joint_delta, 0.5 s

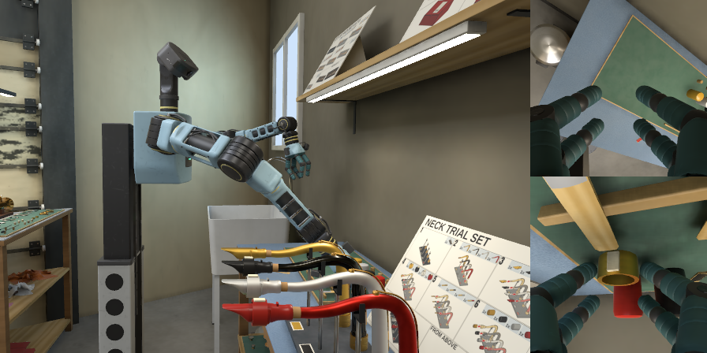R joints 77 42 -121 74 27 -32 6, 638 -328 37, 67 -13 -73, 19 98 0, 39, tips 19 -27 131, 19 28 131, -19 28 131, -19 -27 131. L joints 84 52 -71 93 -97 89 -17, 563 238 316, 24 -13 -96, 52 -82 24, 30, tips 19 23 131, 19 -23 131, -19 -23 131, -19 23 131. Torso joints 825. Base. Camera 241 -1416 427, 10 99 -7, 99 -10 1

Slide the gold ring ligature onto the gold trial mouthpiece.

R499500500499499500500476t500537481i500449467m500450468r500551467 L500500500500500500500501t500501500i500499500m500499500r500500500 B500500500
